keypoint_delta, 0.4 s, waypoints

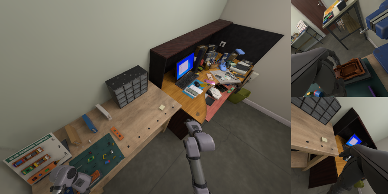R 309 696 240, 21 97 10, -7 -9 99, 96, tips 15 -12 123, 26 105 124, 5 106 125, -16 106 122, -40 102 103. L -389 867 -52, -6 99 12, -81 -12 57, 22, tips 14 -20 108, 23 -70 110, 5 -45 63, -12 -42 56, -28 -40 51. Base. Camera 1804, 0 79 62, 100 0 0

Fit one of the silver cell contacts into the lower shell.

R500500500t500500500i500500500r500500500 L499481504494500503506502496t500503500i500495500m500500501r500500501l500501501 B500500500
